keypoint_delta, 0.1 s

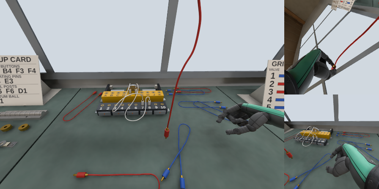R 289 287 224, -66 75 -3, -5 0 100, 18, tips 15 24 124, 15 69 126, 6 44 74, -10 40 66, -22 39 59. L 72 -236 268, -10 -11 99, -100 2 -10, 4, tips 16 -32 124, 16 -58 126, 6 -45 64, -10 -42 57, -22 -41 52. Base. Camera 430, 1 58 82, 100 -1 0

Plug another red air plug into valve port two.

R445499511500501505500501496t500499500i500500500m500500500r500500500l501501499 L469497499484515497475515500t501493498i501507498m500499499r500500500l500500500 B500500500
